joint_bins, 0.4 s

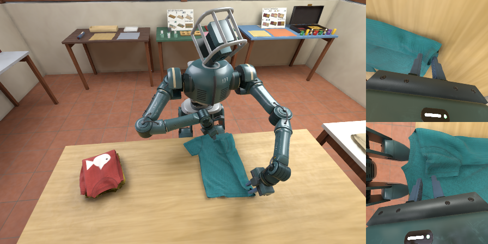R joints 72 33 -86 132 -100 72 -12, 263 -3 73, -12 38 -92, 95 32 1, 24. L joints 83 15 -90 46 -77 84 121, 589 100 48, -14 -24 -96, 99 1 -15, 24. Torso joints 343. Base. Camera 908 -269 842, -71 9 -70, 12 99 1

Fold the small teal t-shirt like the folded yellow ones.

139 151 132 125 135 135 126 64 141 146 126 166 119 122 148 57 129 128 128 128
